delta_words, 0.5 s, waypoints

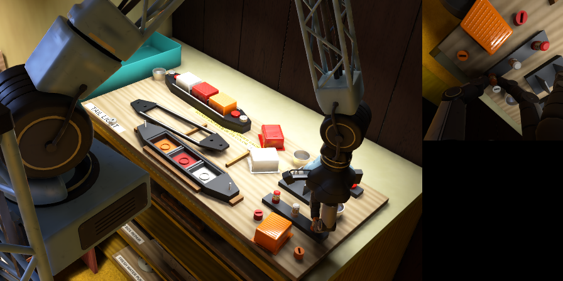R 274 759 735, 0 100 7, -4 -7 100, 14, tips 0 -18 176, 30 125 157, 0 19 179, -30 125 157. Base. Camera 827, 2 60 80, 100 -4 0

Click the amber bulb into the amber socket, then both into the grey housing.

R left 6 up 21 near 8 cw 6 close 14t500530484i500487511m500456473r500487511 B500500500
